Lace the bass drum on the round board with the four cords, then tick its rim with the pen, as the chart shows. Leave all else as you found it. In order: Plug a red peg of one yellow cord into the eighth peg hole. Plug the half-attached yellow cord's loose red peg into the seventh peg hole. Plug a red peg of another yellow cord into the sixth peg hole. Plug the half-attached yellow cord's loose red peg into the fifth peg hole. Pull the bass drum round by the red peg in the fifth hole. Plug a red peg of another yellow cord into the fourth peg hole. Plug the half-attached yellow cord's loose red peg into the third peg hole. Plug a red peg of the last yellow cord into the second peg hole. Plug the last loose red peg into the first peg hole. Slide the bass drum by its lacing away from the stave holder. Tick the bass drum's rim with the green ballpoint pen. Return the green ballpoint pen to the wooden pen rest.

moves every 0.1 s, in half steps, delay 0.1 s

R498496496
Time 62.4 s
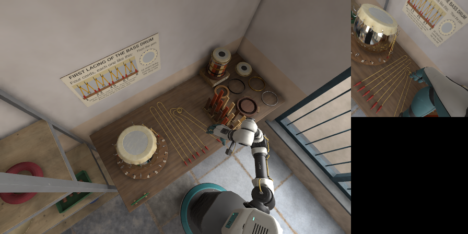C568 R566758322500600500424500565096t515488623i521606624m504606625r487607622l472604602e634768318

hold
R496498495
R493498494499498503500
R488500492498498505500
R483502492494498507500
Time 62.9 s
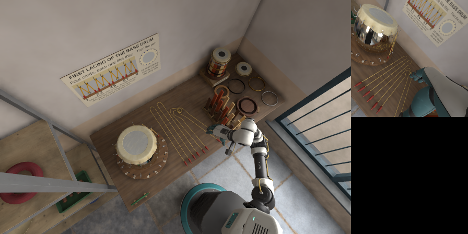C568 R565758322499600499424500564096t515488623i521606624m504606625r487607622l472604602e633769318

R477506488492496508500
R475508487491496510500
R471508484491496510500
R468508481488496514500
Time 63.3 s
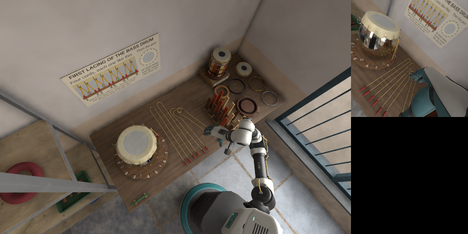C568 R560760320493600494422498563096t515488623i521606624m504606625r487607622l472604602e632772317

R461510480486494517500
R459512476484494518500
R456510473482494519500
R455510472478496520500
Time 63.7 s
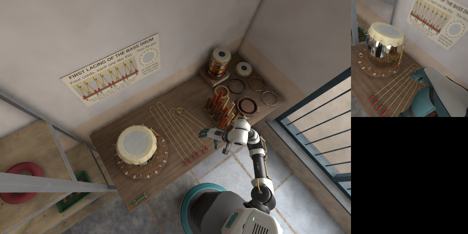C568 R552763315482597483420496560096t515488623i521606624m504606625r487607622l472604602e631777316

R454510470475496522500
R453510466472498525500
R452506464470498526500
R452504464466498528500
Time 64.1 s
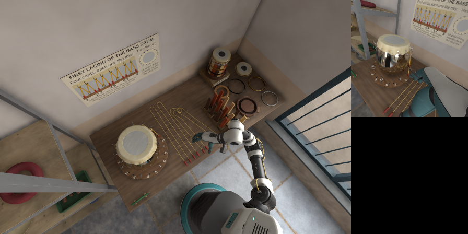C568 R542765309468588465419494559096t515488623i521606624m504606625r487607622l472604602e630783313

R453502466462500527500
R455500467458504529500
R457496471454506529500
R458492474450508530500
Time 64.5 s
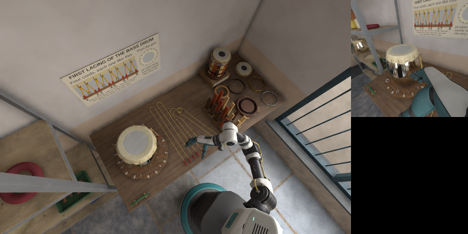C568 R532765302452568444421495561096t515488623i521606624m504606625r487607622l472604602e630792309

R460490483445512530500
R461490491443516529500
R465490500437520530500
R469490509432522529500
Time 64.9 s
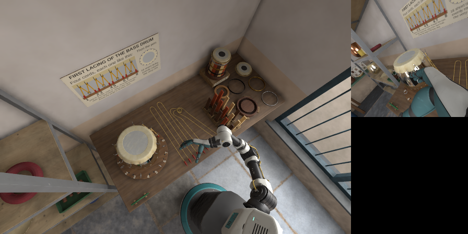C568 R523762299436530429427505568096t515488623i521606624m504606625r487607622l472604602e629801301

R476492519428524529500
R482496529426526530500
R491502539421526530500
R500508546420526532500
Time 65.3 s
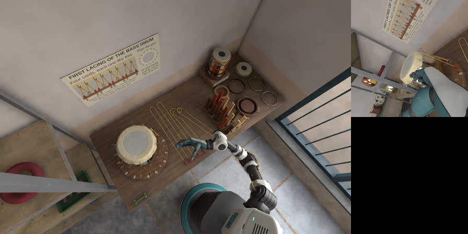C568 R518760304423480439436528572096t515488623i521606624m504606625r487607622l472604602e630811292

R511516552417528534500
R522526556416528537500
R535530557411526541500
R547530554407522547500
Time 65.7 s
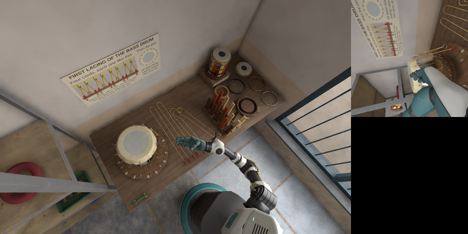C568 R521763318426436480439553559096t515488623i521606624m504606625r487607622l472604602e633819279

R558520544407514553500
R563510534405504558500
R560498524405492563500
R557488515407482567500
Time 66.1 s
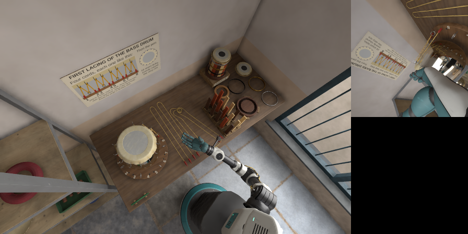C568 R534766329454419536421556525096t515488623i521606624m504606625r487607622l472604602e636823268

R550484509406476571500e505510467
R543484503407472573500e505508472
R536488498405468574500e505508476
R530498494407466573500e504506474
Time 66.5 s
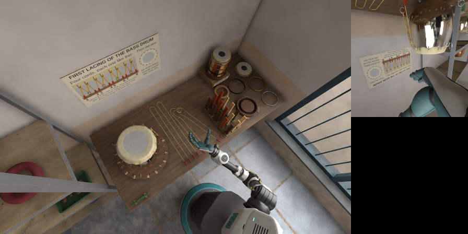C568 R545766333479442579402513484096t515488623i521606624m504606625r487607622l472604602e638824262

R524504494405464572500
R516516497407466567500
R506526504413472555500
R497538512422480542500
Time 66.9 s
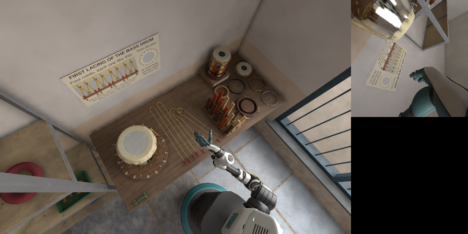C568 R550770334473493596417451473096t515488623i521606624m504606625r487607622l472604602e640825259

R489550524430486526500
R483560531442490512500
R482568534448490501500
R481574532452492495500
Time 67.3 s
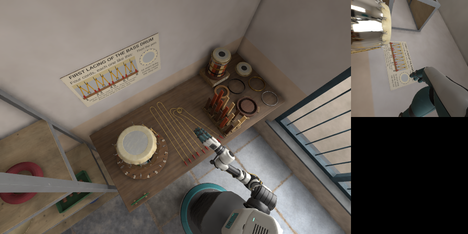C568 R547783339462532587429430494096t515488623i521606624m504606625r487607622l472604602e640824263

R481574526454492489500
R481574517456490489500
R483570507455488487500
R485568500457486486500
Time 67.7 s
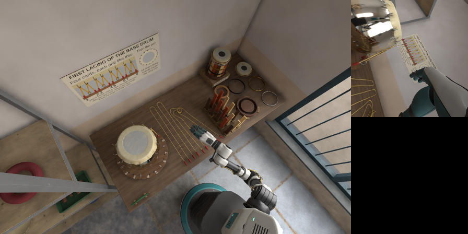C568 R544801344460560569424436512096t515488623i521606624m504606625r487607622l472604602e640822269

R486562493460486487500
R488560488460484487500
R491554480461484484500
R493548475462482484500
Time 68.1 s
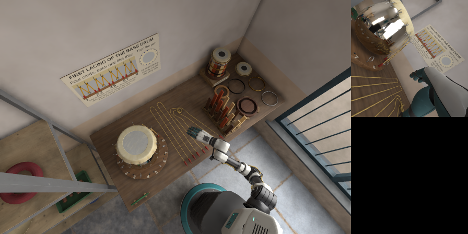C568 R541815342461581544416449520096t515488623i521606624m504606625r487607622l472604602e640819275

R495542467462482484500
R499536461464480483500
R501530458466478482500
R504522455469476483500
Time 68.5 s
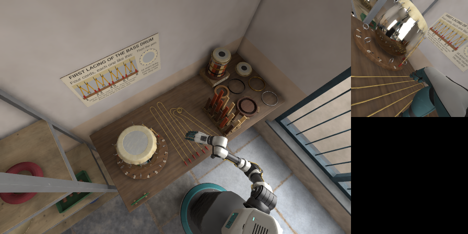C568 R541825334468593516408465519096t515488623i521606624m504606625r487607622l472604602e639816281

R506516454471476484500
R510510452473474483500
R512504451473472483500
R514498452477472486500
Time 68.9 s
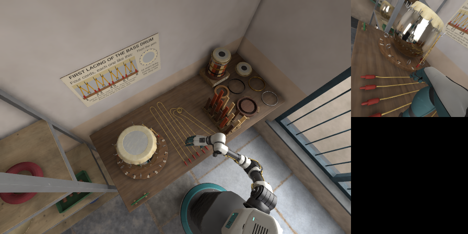C568 R543829324479597492402479508096t515488623i521606624m504606625r487607622l472604602e638813286

R517494453477474488500
R518492455479474487500
R519488459482474488500
R518486462483474492500
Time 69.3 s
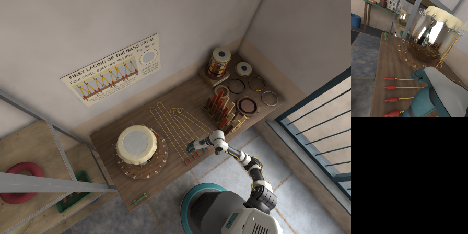C568 R547828314491596475401489492096t515488623i521606624m504606625r487607622l472604602e637811289

R520484465484476494500
R521484467486476493500
R520484472488478492500
R519484474489480494500
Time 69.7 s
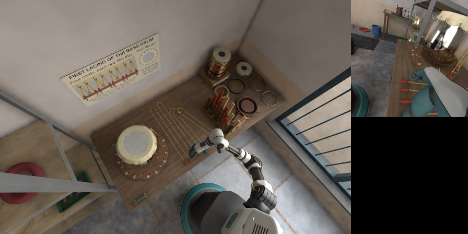C568 R551826307501593464403492476096t515488623i521606624m504606625r487607622l472604602e637809292

R519484479489482496500
R516484482492484497500
R514484483494486496500
R513486486495488498500
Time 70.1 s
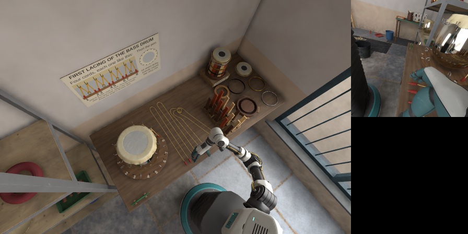C568 R555823303509591459407493464096t515488623i521606624m504606625r487607622l472604602e636807294

R512488486495490498500
R509490490495492498500
R506492493497494499500
hold
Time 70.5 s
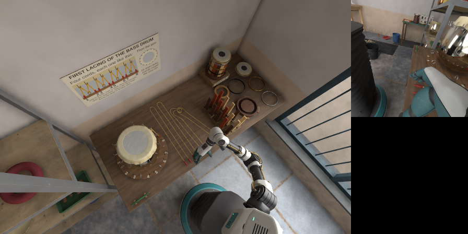C568 R558821301513589456409493458096t515488623i521606624m504606625r487607622l472604602e636806295

R501496497500498500500
hold
hold
hold
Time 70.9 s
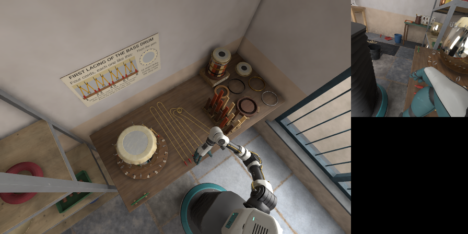C568 R558821301514589456410493457096t515488623i521606624m504606625r487607622l472604602e636806295

hold
R500496496
R500494496
R500494496
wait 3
Rm500497500
Ri498500500m500480498r500487501l500497502
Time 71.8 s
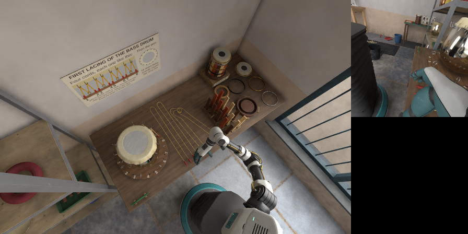C568 R558820301514589456410493457096t515488623i521606624m504606625r487607622l472604602e636806295

Ri496500500m500453483r500460494l502476507
Ri495500500m502444459r502439468l506444494
Rm502460454r503448451l507439465
Ri498500500m502484467r502475452l504461454
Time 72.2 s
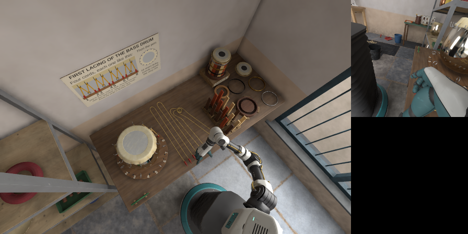C568 R558820301514589456410493457073t515488623i516605624m506547589r489545593l477549597e636806295

Rr501495473l502490464
Rm500499495l500500488
Rt500502501i500498501l501501494
R489500496499504498500t500512501i500489501m500500499
